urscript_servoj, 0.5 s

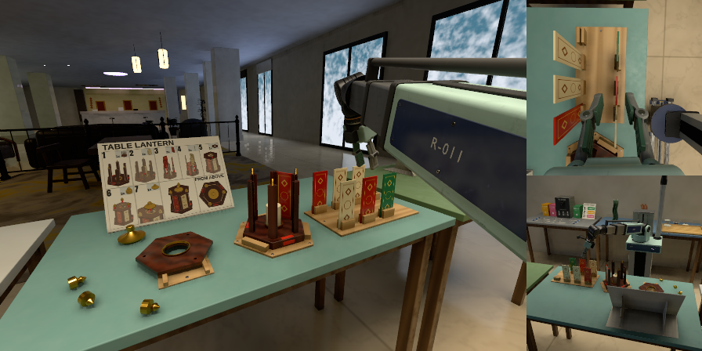R joints 28 101 92 92 -20 -88 57, 617 -386 205, 3 -41 -91, -100 -6 0, 36. Torso joints 663. Camera 102 209 365, 87 -42 -26, -43 -90 -2
servoj([0.4826, 1.7582, 0.092, 0.092, -0.3553, -1.5322, 1.0013])
rq_move(159)
set_torso([0.663])

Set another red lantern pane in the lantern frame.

servoj([0.4930, 1.7323, 0.094, 0.094, -0.3666, -1.5244, 1.0572])
